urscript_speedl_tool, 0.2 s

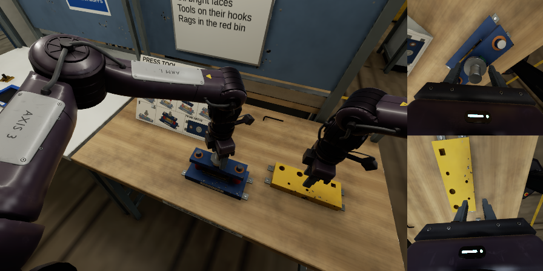R 322 536 295, 0 100 0, -40 0 -92, 33. L 50 533 373, 0 100 0, 29 0 -96, 64. Base. Camera 667, 0 75 66, 100 0 0

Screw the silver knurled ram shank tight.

speedl(in_tool([0.000, 0.000, 0.000, 0.00, 0.00, 0.00]), a=5) # right
rq_move(178) # right
speedl(in_tool([-0.002, -0.001, 0.004, 0.00, 0.00, -1.13]), a=5) # left
rq_move(200) # left
set_base([0.000, 0.000, 0.00])
